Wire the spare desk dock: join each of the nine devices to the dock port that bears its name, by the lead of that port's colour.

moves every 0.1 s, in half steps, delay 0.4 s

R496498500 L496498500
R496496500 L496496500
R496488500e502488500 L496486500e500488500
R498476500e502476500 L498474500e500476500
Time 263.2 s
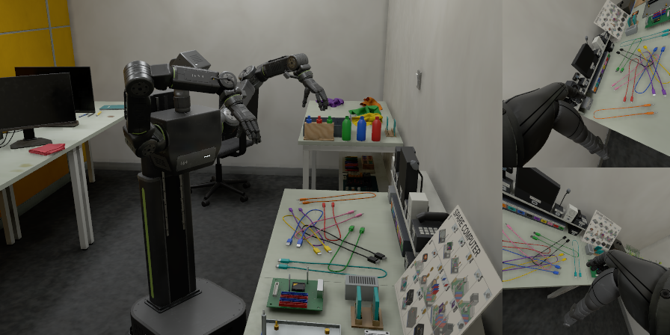C518 R494614683500600500569500427081t513490603i518589604m503590605r489590602l476588586e405561675 L562609783500600500431500573080t513510603i518411604m503410605r489410602l476412586e498589852

R498462500e502462500 L498460500e500462500
R496450498e500454500 L496450500e502454500
R496438500e498448500 L496438500e502448498
R496438500e500448500 L496438500e502446498
R496444500e500450500 L496444500e502448498
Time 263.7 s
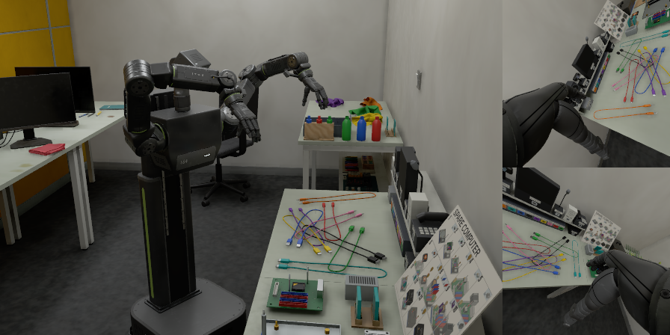C518 R494611683500600500569500427081t513490603i518589604m503590605r489590602l476588586e406558675 L562606783500600500431500573080t513510603i518411604m503410605r489410602l476412586e498585852

R498450500e502450500 L498448500e500450500
R498450500e500450500 L498448498e502450500
R498448500e500450500 L496446498e502450500
R496450500e500450500 L496450500e500452500
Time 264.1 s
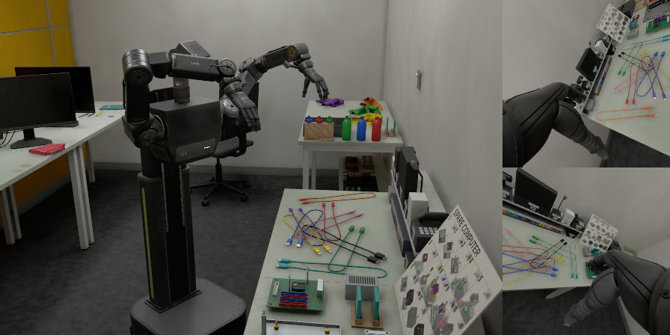C518 R494601683500600500569500427081t513490603i518589604m503590605r489590602l476588586e405549675 L562596783500600500431500573080t513510603i518411604m503410605r489410602l476412586e498576852

R496450500e500450500 L496450500e500452500
R496450500e500450500 L496450500e500450500
R496448500e500450500 L496448500e500450500
R496450498e500450500 L496448500e500450500
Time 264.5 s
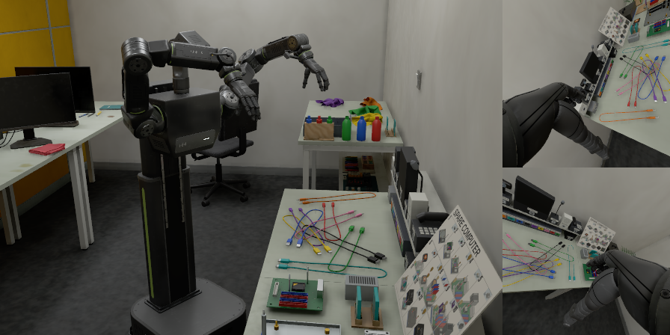C518 R494592683500600500569500427081t513490603i518589604m503590605r489590602l476588586e405540676 L562587783500600500431500573080t513510603i518411604m503410605r489410602l476412586e498567852

R496452498e500450500 L496450500e500452500
R496450500e502450500 L496450500e500452500
R496448500e502450500 L498448500e502450500
R496448500e502450500 L498446500e502450500
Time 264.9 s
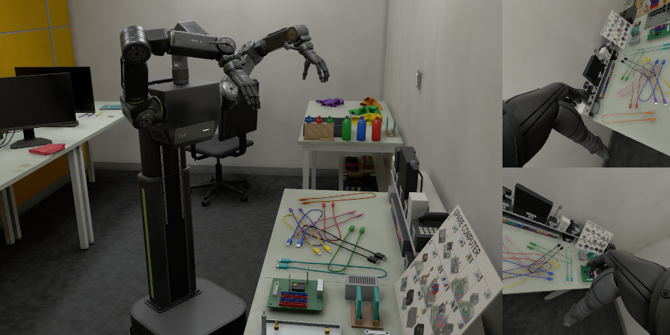C518 R494583683500600500569500427081t513490603i518589604m503590605r489590602l476588586e405531676 L562578783500600500431500573080t513510603i518411604m503410605r489410602l476412586e498558852

R498450500e502450500 L496448500e500450500
R498458500e502452500 L496456498e498452502
R496468500e504456500 L496468498e498458502
R496482500 L496482500
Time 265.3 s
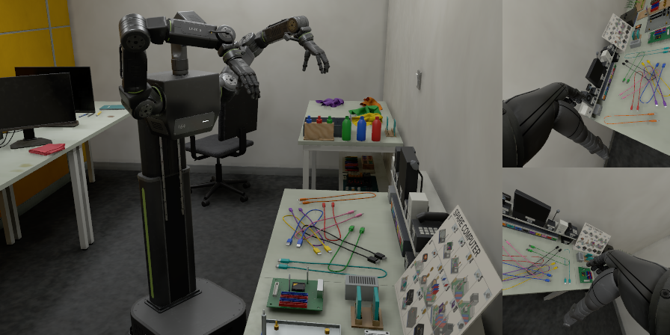C518 R494574683500600500569500427081t513490603i518589604m503590605r489590602l476588586e405521676 L562569783500600500431500573080t513510603i518411604m503410605r489410602l476412586e498549852

hold
L496496500
hold
hold
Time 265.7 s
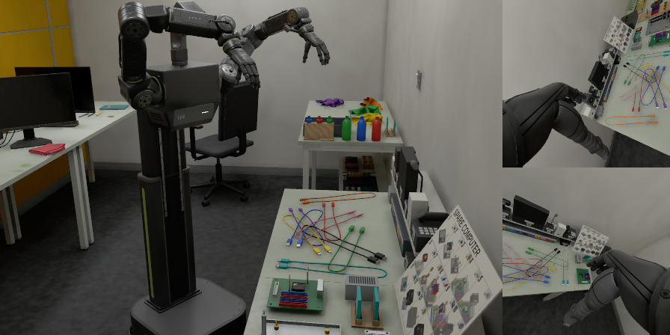C518 R494567683500600500569500427081t513490603i518589604m503590605r489590602l476588586e406514675 L562562783500600500431500573080t513510603i518411604m503410605r489410602l476412586e498541852

hold
L496498498
L499506490502502500500
L505522471502504502500
L510544447504508504500e552510480
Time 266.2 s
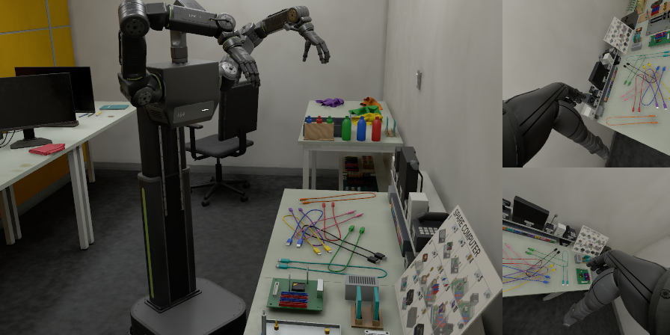C518 R494567683500600500569500427081t513490603i518589604m503590605r489590602l476588586e406514675 L562562783500600500431500573080t513510603i518411604m503410605r489410602l476412586e498541852

L513570420505512506500e577522469
L511596398505516508500e594538461
L503620385501518510500e604558454
L489640379494516515500e605584452
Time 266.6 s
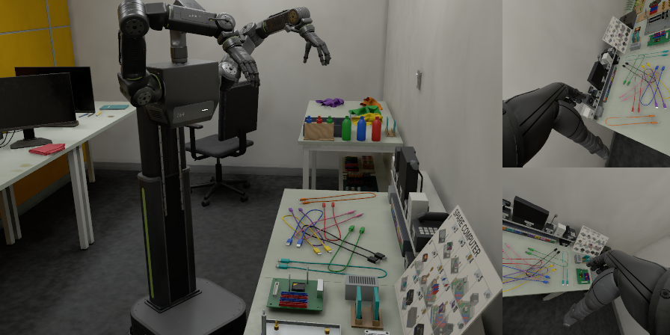C518 R494566683500600500569500427081t513490603i518589604m503590605r489590602l476588586e406514675 L563565779499600501433498574080t513510603i518411604m503410605r489410602l476412586e502541850

L473654382486514518500e596608455
L460658394478508521500e578634463
L448654411474500523500e554648476
Re502500500 L444644432471492525500e527658489
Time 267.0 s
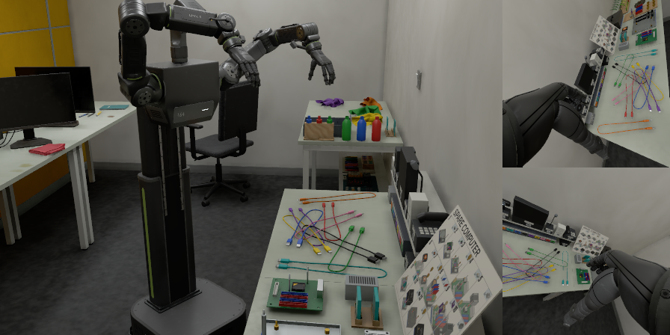C518 R494567683500600500569500427081t513490603i518589604m503590605r489590602l476588586e406514675 L564585759492600504441492581080t513510603i518411604m503410605r489410602l476412586e520550843

L445628456469484528500e496654504
L451610477469478526500e472644515
L460592498472472523500e453622525
L469574511478472519500e445596528
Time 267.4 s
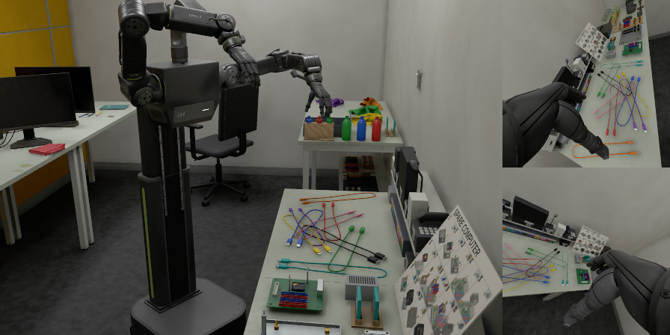C518 R494567683500600500569500427081t513490603i518589604m503590605r489590602l476588586e405513676 L557613742478597491444495582080t513510603i518411604m503410605r489410602l476412586e531575837

L476556519483474514500e447570526
L484538518491480509500e458546521
L489522511494488505500e473524513
hold
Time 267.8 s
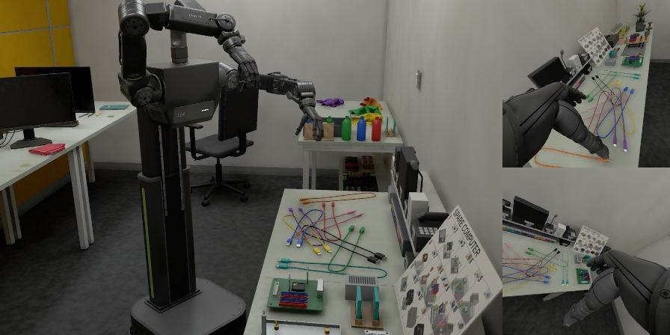C518 R494566683500600500569500427081t513490603i518589604m503590605r489590602l476588586e405514676 L549631739467590470432500573080t513510603i518411604m503410605r489410602l476412586e524598841

hold
hold
hold
hold
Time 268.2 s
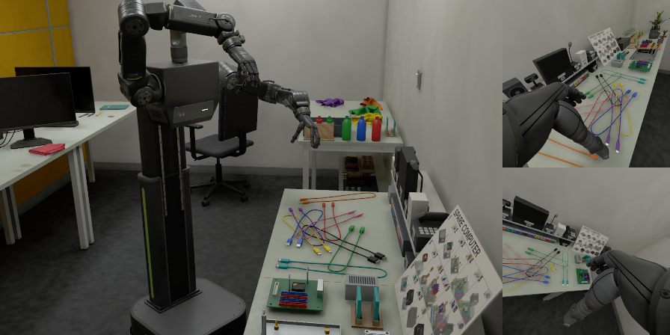C518 R494566683500600500569500427081t513490603i518589604m503590605r489590602l476588586e406513675 L547637741467587463425500567080t513510603i518411604m503410605r489410602l476412586e518604844

hold
L494496501
hold
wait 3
R496500500
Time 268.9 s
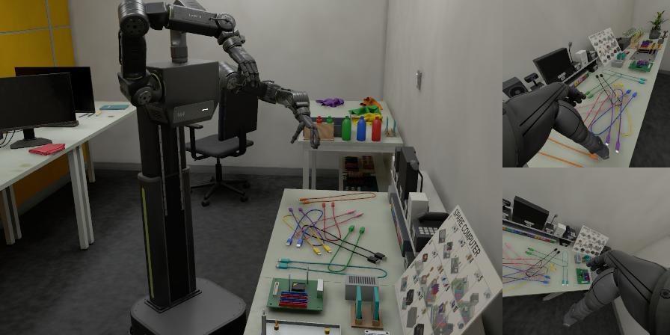C518 R494566683500600500569500427081t513490603i518589604m503590605r489590602l476588586e406513676 L547637741467587463425500567080t513510603i518411604m503410605r489410602l476412586e518604844

R498504504502496500500
R501512512506492499500e508516483
R506518517510488501500e515524472
R509524523514484500500e518532464
R511530529518482500500e521540457
R510534535520478500500e525550449
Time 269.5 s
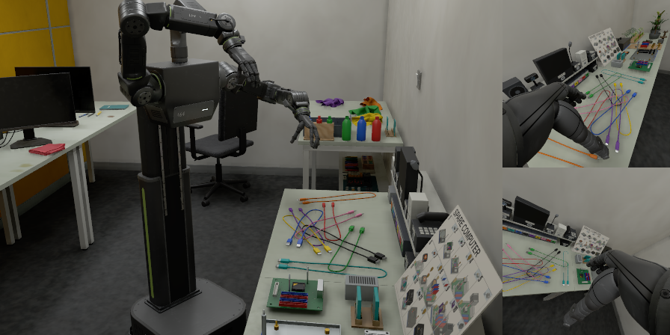C518 R494567684500600501570501429081t513490603i518589604m503590605r489590602l476588586e406514675 L547637741467587463425500567080t513510603i518411604m503410605r489410602l476412586e518604844

R510536539524476499500e526562443
R511534541528474497500e525572437
R509534541534472494500e523586435
R508530539535472490500e519598434
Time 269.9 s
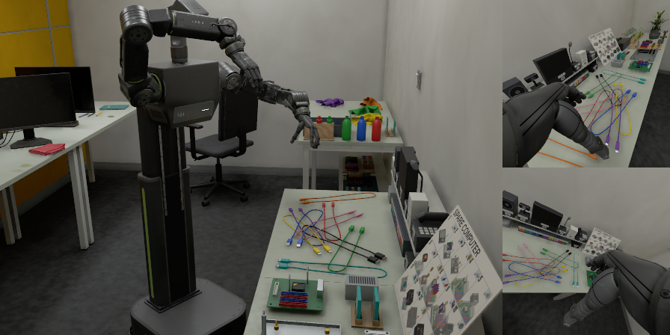C518 R497573690498599513579509439081t513490603i518589604m503590605r489590602l476588586e409521667 L547636741467587463425500567080t513510603i518411604m503410605r489410602l476412586e518604844

R506526534539474488500e515610436
R503520526540478483500e507620439
R500518514542482481500e500632444
R498516500542486479500e490642451
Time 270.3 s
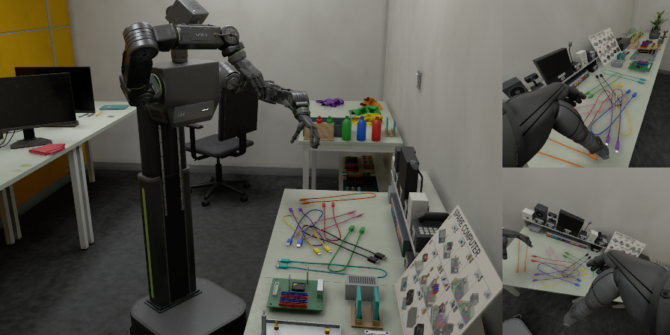C518 R499579697498596529587516454081t513490603i518589604m503590605r489590602l476588586e414535656 L547637741467587463425500567080t513510603i518411604m503410605r489410602l476412586e518604844

R496516484542492477500e479650460
R492518467542498475500e467648472
R486522449540504475500e452650483
R481530434536512476500e441650496
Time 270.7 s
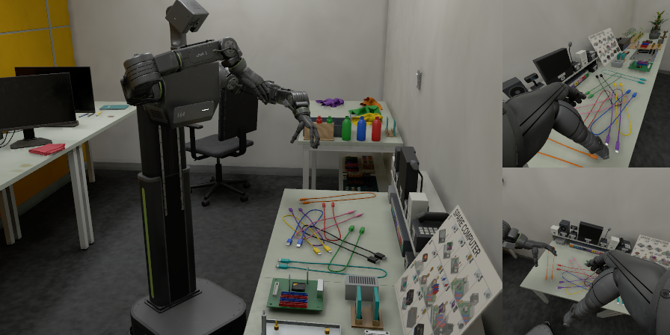C518 R500582701502585552594516469081t513490603i518589604m503590605r489590602l476588586e414558646 L547636741467587463425500567080t513510603i518411604m503410605r489410602l476412586e518604844

R473542420532518476500e426644508
R466552409526524479500e416632519
R455564402520528484500e409618530
R445572400515532488500e402604539
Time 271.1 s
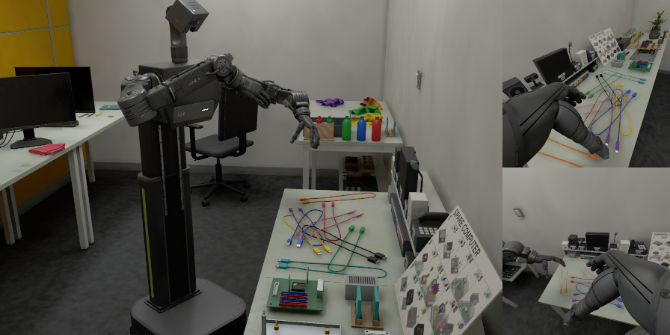C518 R499586692518567572595508470081t513490603i518589604m503590605r489590602l476588586e406584642 L547637741467587463425500567080t513510603i518411604m503410605r489410602l476412586e518604844

R434582399509534493500e397588548
R425586402504534498500e393572552
R415590407498534502500e394554556
R408588414493534507500e396538558
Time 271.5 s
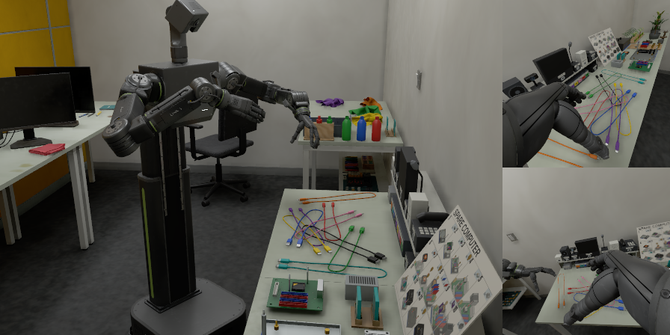C518 R493595677535556575590503456081t513490603i518589604m503590605r489590602l476588586e390606646 L547637741467587463425500567080t513510603i518411604m503410605r489410602l476412586e518604844

R405584424489530509500e400520555 L498498502
R402580434485528514500e405506553
R403574442484524516500e413494548
R406564452482520520500e422484543
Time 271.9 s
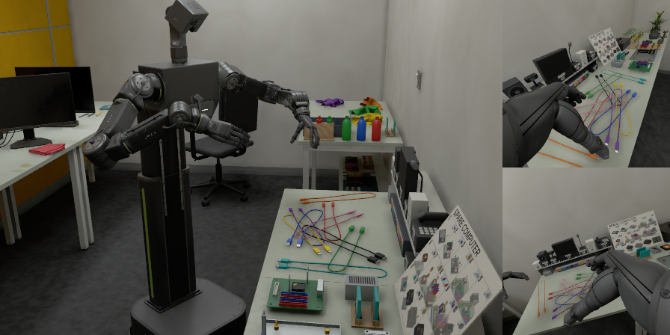C518 R479611659550555566579503438081t513490603i518589604m503590605r489590602l476588586e370617656 L547636741467587463425500567080t513510603i518411604m503410605r489410602l476412586e518604844

R411556460482516520500e432476538
R416546467480512520500e439470533
R425540474480508520500e447468528
R433532479482506520500e456466521
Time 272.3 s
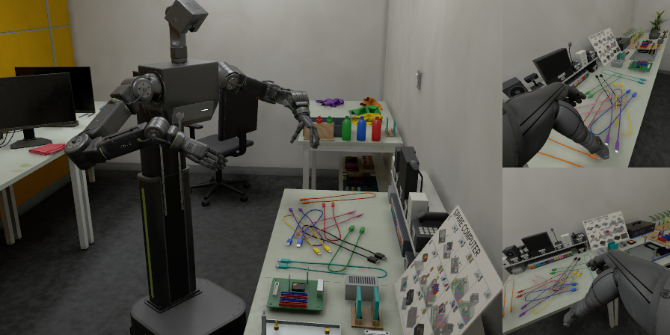C518 R462624647555566552567502426081t513490603i518589604m503590605r489590602l476588586e354617665 L547636741467587463425500567080t513510603i518411604m503410605r489410602l476412586e518604844

R442526484484504518500e464466516
R450520487486502516500e469470513
R459514491487500513500e477472509
R467510494489500511500e483476506
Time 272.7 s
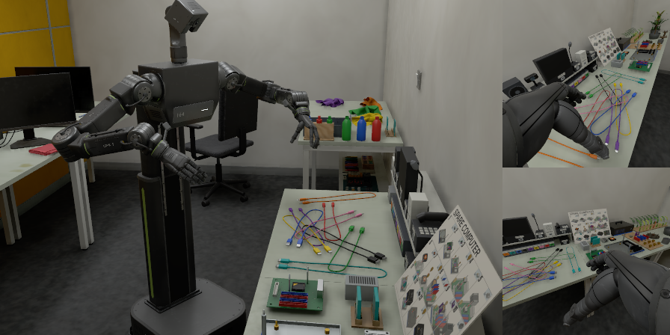C518 R448632641549577540562501422081t513490603i518589604m503590605r489590602l476588586e344612671 L547636741467587463426500567080t513510603i518411604m503410605r489410602l476412586e518604844

R475508497493498509500e488480503
R484506498495498507500e492486501
R490502499496500504500
hold
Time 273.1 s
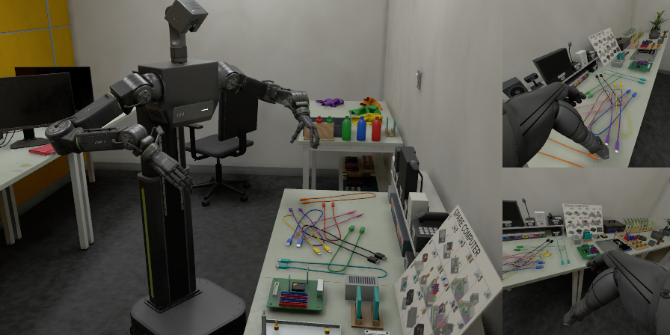C518 R440636638542584533562500421081t513490603i518589604m503590605r489590602l476588586e339607673 L547636741467587463425500567080t513510603i518411604m503410605r489410602l476412586e518604844

hold
hold
hold
hold
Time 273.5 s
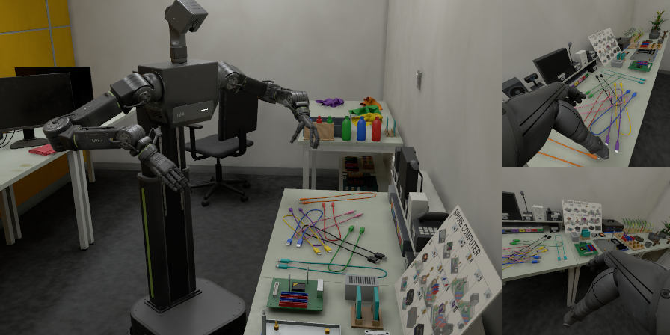C518 R438637638539587531562500421081t513490603i518589604m503590605r489590602l476588586e337605674 L547636741467587463425500567080t513510603i518411604m503410605r489410602l476412586e518604844

R496498502
hold
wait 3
Li499500500m500507500r500502500
Li497500500m500525495r500521501l501508504
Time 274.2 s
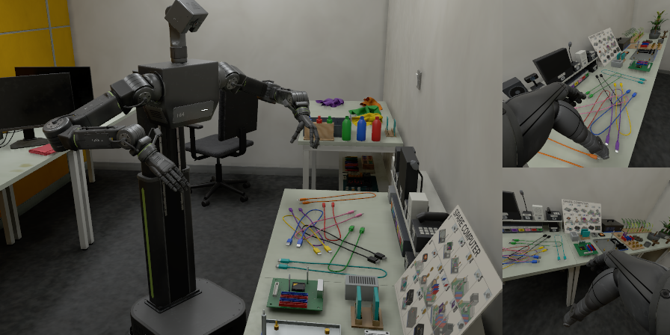C518 R438637638539587531562500421081t513490603i518589604m503590605r489590602l476588586e337605674 L547636741467587463425500567080t513510603i518411604m503410605r489410602l476412586e518604844

Li496500500m501545478r501546487l503534504
Li496500500m502543461r502550465l506552486
Li498500500m500526464r502533455l505544464
Lm500508480l503521463
Lm501502494l500503477
Lm501500497r500500496l500499492
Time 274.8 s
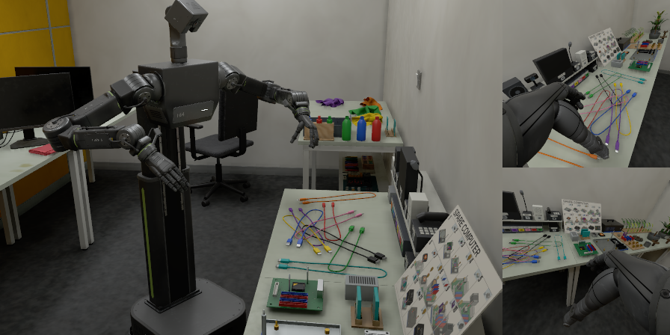C518 R438637638539587531562500421081t513490603i518589604m503590605r489590602l476588586e337605674 L547636741467587463425500567068t513510603i515411604m505448592r490445597l478435592e518604844

L500500502500498500500t500497501i500503501r500500498l500499497
L505506506500490500500t500492501i499508500m500500499
L511516511500482500500t500489497i499511496
L522530520502468500500t500489492i500511491
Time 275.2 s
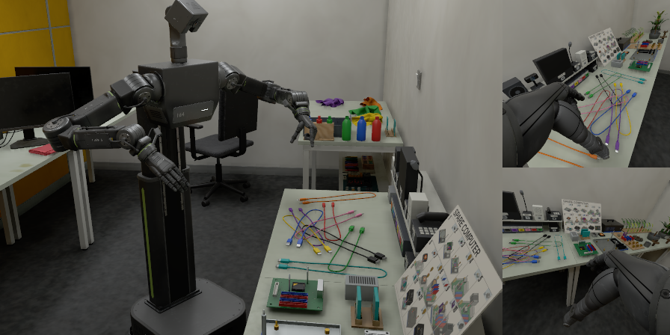C518 R438637638539587531562500421081t513490603i518589604m503590605r489590602l476588586e337605674 L547636741467587463425500567060t513511603i513411604m505463564r492467557l482468552e518604844

L533542527502458498500t500489487i500512487
L542554532504446498500t500489489i501510491
L546562535504438498500t500488493i501510495
L550566537504432498500t500494500i500501500
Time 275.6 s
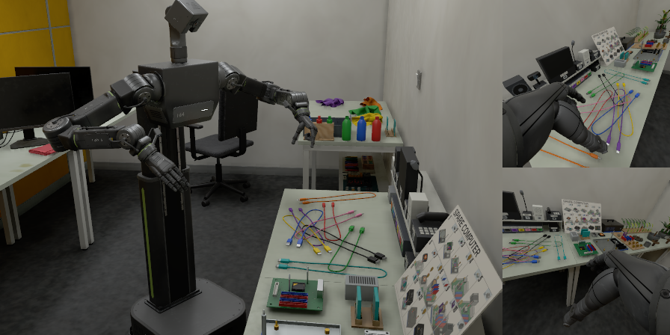C518 R438637638539587531562500421081t513490603i518589604m503590605r489590602l476588586e337605674 L549638742469587461421500561045t513501603i512422603m505463563r492466556l482467550e516607844

L552566536504432498500t501486496i502514495m500500498r500500498l501500498
L552566536504432500500t500497499i500503500m500500499r500499500l501500500
L550564535504434500500t500493497i501509497m500500499r500500499l500500499
L546560531504440500500t502485495i503515494m500500498r500500498l500500498
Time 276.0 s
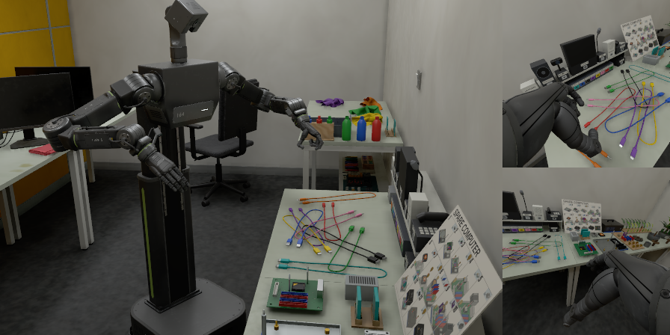C518 R438637638539587531562500421081t513490603i518589604m503590605r489590602l476588586e337605674 L557648747484588455405499532024t513487591i513435592m505463563r492466556l482467550e508618843

L539552526504448500500t500503501i500499501m500500501r500500501l500500501
L528538519502460500500t500507502i498492503l500500501
L520524514502472498500
L509512509
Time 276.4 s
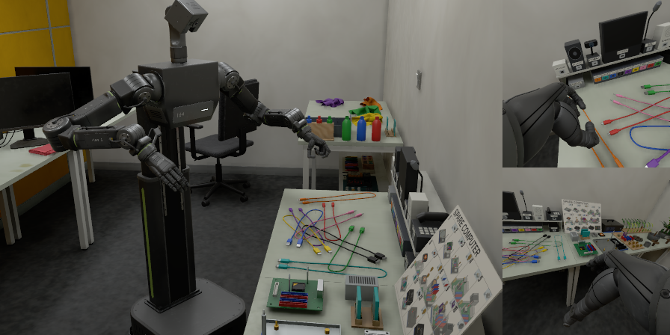C518 R438637638539587531562500421081t513490603i518589604m503590605r489590602l476588586e337605674 L568661754505589454401499487007t514475589i515447588m505463561r492466554l482467549e501632835

hold
Li500499500
hold
hold
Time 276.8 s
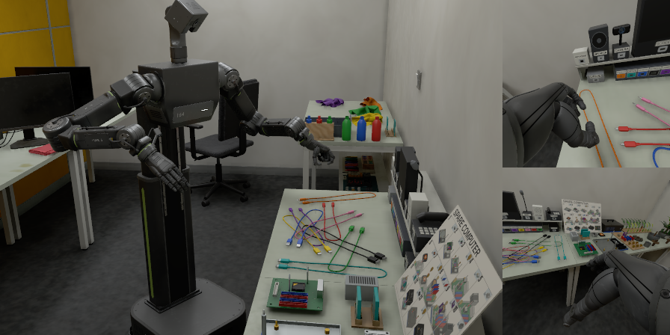C518 R438637638539587531562500421081t513490603i518589604m503590605r489590602l476588586e337605674 L572667757514589457405500469017t514482590i514440591m505463562r492466556l482467550e498637829

hold
hold
L500500502
L502502504
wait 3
L498498502
